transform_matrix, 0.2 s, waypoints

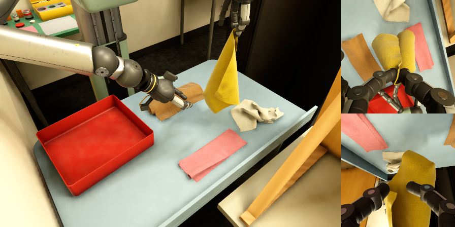R 536 10 190, 20 72 -67, -97 25 -2, 22, tips 0 -21 145, 23 102 129, 0 19 147, -23 103 129. L 560 182 397, 7 -1 -100, 89 -45 7, 0, tips 0 8 146, 23 -77 145, 0 -7 148, -23 -78 145. Base. Camera 984 -375 714, -58 41 -70, 60 80 -2
right matrix: -0.152 -0.968 0.198 0.536 -0.650 0.249 0.718 0.010 -0.745 -0.020 -0.667 0.190; gripper: 0.022; thumb: 0.000 -0.021 0.145; index: 0.023 0.102 0.129; middle: 0.000 0.019 0.147; ring: -0.023 0.103 0.129
left matrix: 0.446 0.892 0.074 0.560 0.895 -0.447 -0.006 0.182 0.027 0.069 -0.997 0.397; gripper: 0.000; thumb: 0.000 0.008 0.146; index: 0.023 -0.077 0.145; middle: 0.000 -0.007 0.148; ring: -0.023 -0.078 0.145
base: 0.000 0.000 0.000

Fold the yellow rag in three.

right matrix: -0.187 -0.957 0.223 0.533 -0.643 0.291 0.709 0.009 -0.743 -0.011 -0.669 0.191; thumb: 0.000 -0.020 0.145; ring: -0.023 0.102 0.129
left matrix: 0.302 0.950 0.073 0.562 0.953 -0.303 -0.004 0.179 0.018 0.071 -0.997 0.399; thumb: 0.000 -0.004 0.140; middle: 0.000 0.012 0.138; ring: -0.023 -0.077 0.145
base: 0.000 0.000 -0.001
